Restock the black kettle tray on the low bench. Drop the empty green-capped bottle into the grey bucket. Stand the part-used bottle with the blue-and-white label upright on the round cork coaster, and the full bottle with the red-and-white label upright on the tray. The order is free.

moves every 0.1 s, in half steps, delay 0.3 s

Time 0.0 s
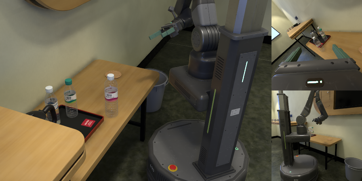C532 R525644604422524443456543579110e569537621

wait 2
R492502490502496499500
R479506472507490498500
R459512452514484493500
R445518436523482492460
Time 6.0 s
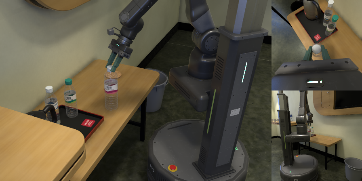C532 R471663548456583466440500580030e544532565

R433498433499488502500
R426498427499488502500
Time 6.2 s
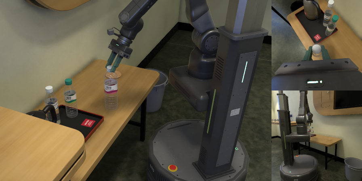C532 R470663547456583466439500580030e543532565

R424496426499490502500
R424498426498490501500
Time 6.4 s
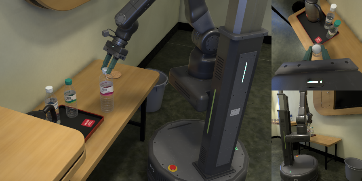C532 R464663541457583465436500577030e539534562

R424500426498490501500
R429508432500492500500
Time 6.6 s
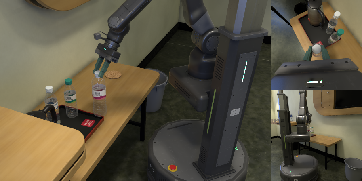C532 R456663533459583463433500574030e535537558

R439518440500494500500
R459532460
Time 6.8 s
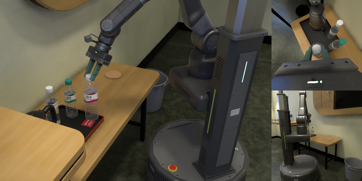C532 R448663525460583461430500572030e530540554

R478538480499498502500
R493532494
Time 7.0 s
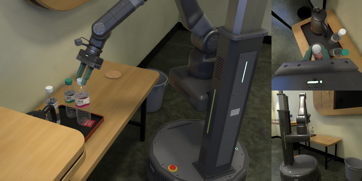C532 R442663519461583460428500570030e524544550

R500520500
R501510502
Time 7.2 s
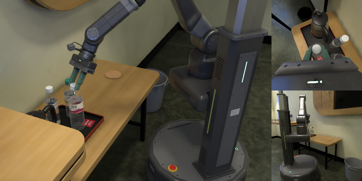C532 R435666513462583460427500568030e520549547

hold
hold
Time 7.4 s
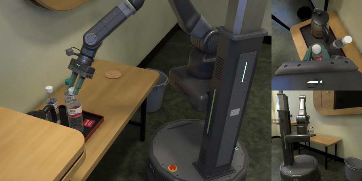C532 R434671512462583459427500568030e517551546

hold
hold
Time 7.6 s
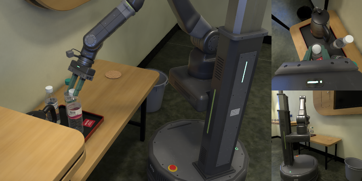C532 R434672512462583459427500568030e516552545

R502498501500500500534
hold
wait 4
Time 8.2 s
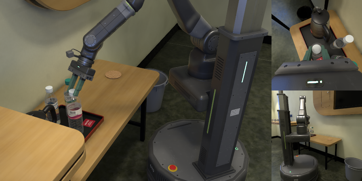C532 R434673512462583459427500568030e516552546

hold
hold
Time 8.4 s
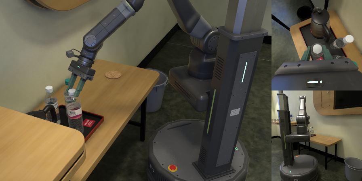C532 R434673512462583459427500568051e516552545

hold
hold
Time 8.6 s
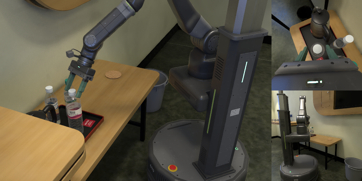C532 R434673512462583459427500568064e516552545

hold
R503482505
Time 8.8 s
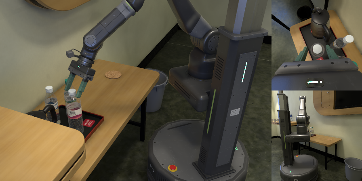C532 R434672512462583459427500568064e516552545

R506464510
R507452514
R499454518498502499500
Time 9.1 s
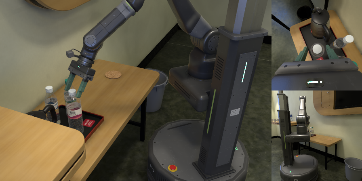C532 R434672512462583459427500568064e516552545

R479468532498506501500
R458484543498510501500
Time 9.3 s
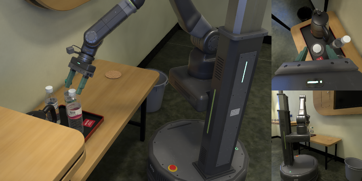C532 R434668513462583459427500568064e518550547

R441502553498512501500
R429510556497512503500
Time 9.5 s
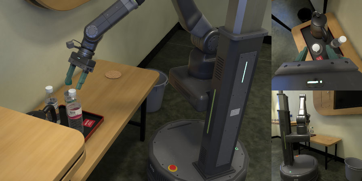C532 R434663515461583459427500569064e521547549

R429514556499510504500
R440514548499508504500
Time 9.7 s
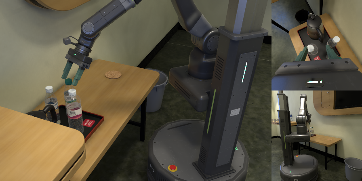C532 R428662520460582460430500572064e520547551

R457512536499508502500
R471508523
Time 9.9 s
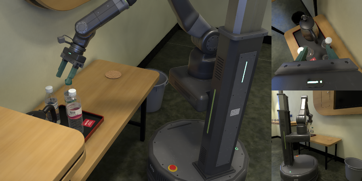C532 R420664526457581461433500575064e515550553

R486502513499502502500
hold
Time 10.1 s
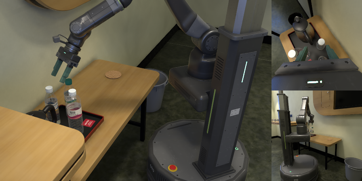C532 R414666531455581462435500576064e511554555

hold
R501498498500500500500
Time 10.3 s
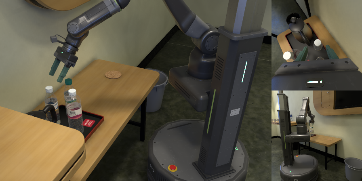C532 R412666533455581463437500577064e509555556

hold
R502498501
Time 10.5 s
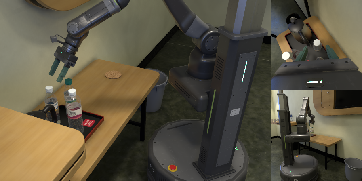C532 R411666533454581463437500577064e508556556

hold
hold
